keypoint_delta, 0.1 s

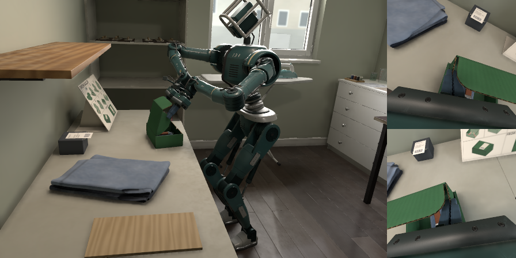R -169 431 1600, -66 73 -19, -26 2 96, 2. L -106 431 1426, -61 74 -28, -45 -3 89, 2. Base. Camera 600, 1 33 94, 100 -4 0

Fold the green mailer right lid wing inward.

R538538513470460489471460480 L538543514467456484462456491 B500500500
